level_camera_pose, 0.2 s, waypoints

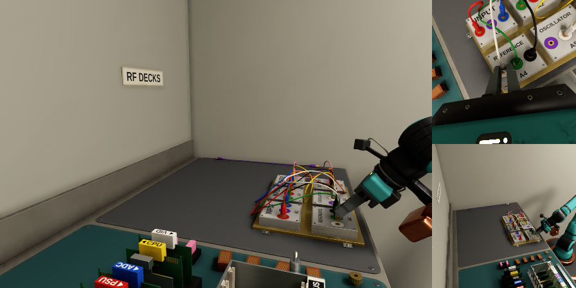R 290 275 595, -49 76 42, 63 -1 77, 12. Base. Camera 342, 0 19 98, 100 1 0
R572569399451576542563499577012 B500500500

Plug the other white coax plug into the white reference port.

R572570399451577541563499577000
